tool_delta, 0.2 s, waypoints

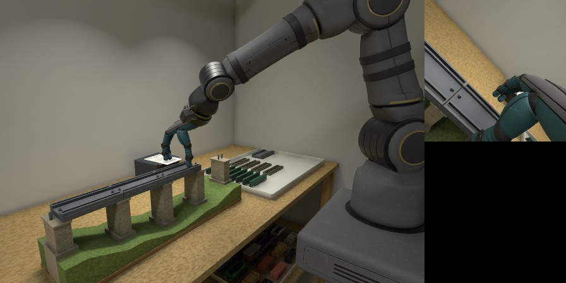R -87 184 608, -4 100 1, -76 -4 65, 65, tips 13 0 104, 17 78 105, 4 78 105. Base. Camera 1181, 0 23 97, 100 1 0

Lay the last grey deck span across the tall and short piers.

R477506465500500500501t500501500i500500500m500500500 B500500500
